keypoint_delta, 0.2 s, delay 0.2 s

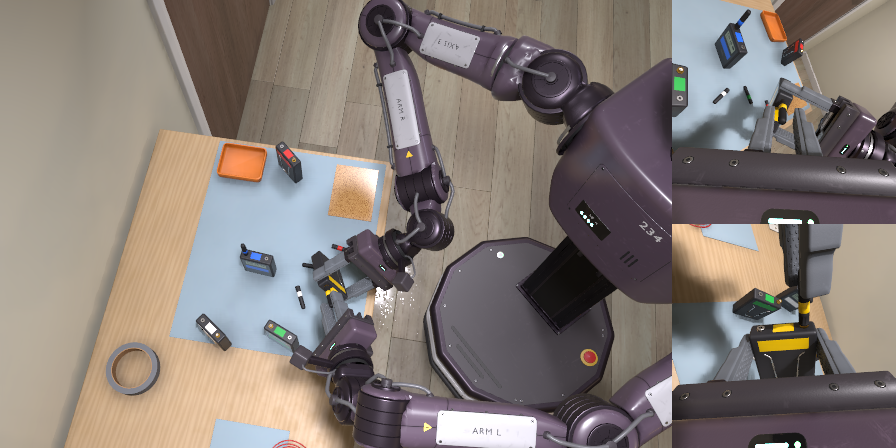R -8 1131 334, -80 52 -31, -60 -74 31, 64. L -8 1080 284, -20 51 83, 54 -65 53, 20. Camera 1302, 0 93 37, 100 0 0

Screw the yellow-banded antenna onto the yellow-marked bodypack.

R500500500494492503506506497 L500501500469498494532501507
